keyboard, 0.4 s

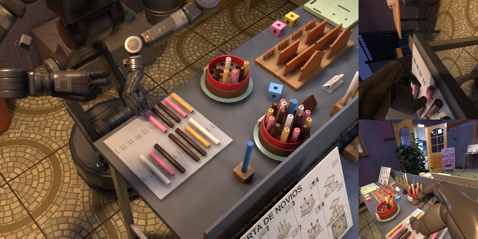R -215 776 748, 47 61 64, 88 -28 -37, 24, tips 15 27 124, 23 66 126, 7 66 125, -10 40 66, -21 39 60. L -123 1087 892, 58 63 -51, 69 -4 72, 11, tips 15 -29 124, 15 -66 126, 6 -43 74, -10 -40 66, -21 -39 60. Base. Camera 1932, 0 79 62, 100 0 0

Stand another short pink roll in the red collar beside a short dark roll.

L> f5
